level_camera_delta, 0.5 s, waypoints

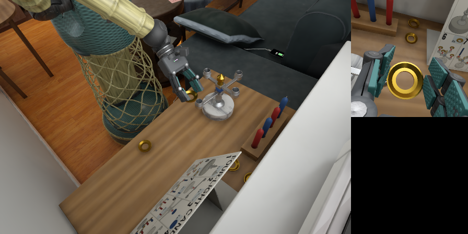R 6 533 504, 48 67 -56, -76 -1 -65, 53. Base. Camera 752, -7 80 60, 100 9 0

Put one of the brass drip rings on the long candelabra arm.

R533534520501485500492 B500500500
